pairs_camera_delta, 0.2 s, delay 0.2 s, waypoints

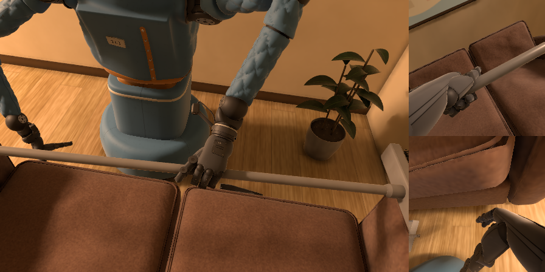R -555 88 1244, 75 20 64, -24 97 -2, 96, tips 17 -13 122, 29 106 123, 6 107 125, -18 107 121. L -21 126 777, -35 81 47, 10 -46 88, 0, tips 66 -96 78, 24 -38 74, 6 -38 67, -13 -36 59. Camera 1296, 6 -68 -73

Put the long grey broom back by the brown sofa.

R: position x=+0 y=+0 z=+0 index index_x=+0 index_y=+0 index_z=+0 middle middle_x=+0 middle_y=+0 middle_z=+0 ring ring_x=+0 ring_y=+0 ring_z=+0 | L: position x=+0 y=+31 z=+37 rotation rx=-1.4 ry=+3.7 rz=+1.3 thumb thumb_x=+1 thumb_y=+1 thumb_z=+1 index index_x=+0 index_y=-1 index_z=-2 middle middle_x=+0 middle_y=-3 middle_z=-2 ring ring_x=+0 ring_y=-2 ring_z=-3
